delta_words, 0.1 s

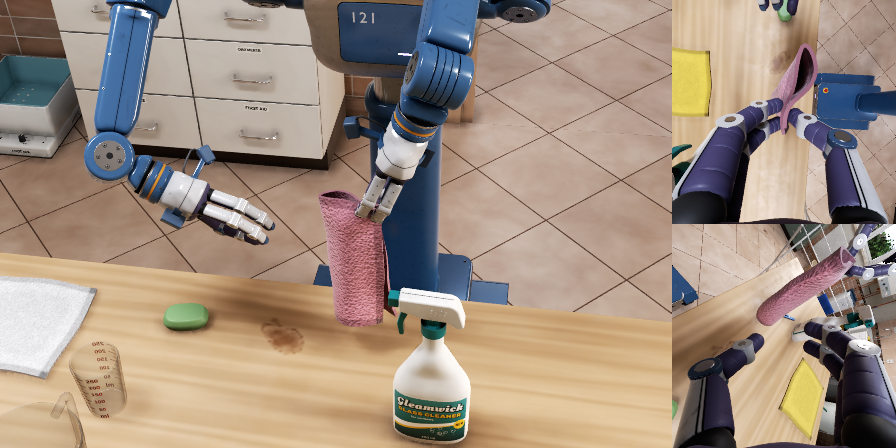R -160 904 1026, 84 52 -14, 35 -74 -58, 44, tips 0 -31 145, 12 30 147, -12 30 147. L 10 842 1004, -37 93 6, 19 1 98, 2, tips 0 12 146, 12 -9 148, -12 -7 148. Camera 1113, -3 66 75, 100 5 0

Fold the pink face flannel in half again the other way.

R right 5 up 11 away 2 tipaway 6 cw 5 tipleft 1 open 1t500500500i500500500 L right 0 close 2t500490496i500509496m500508497
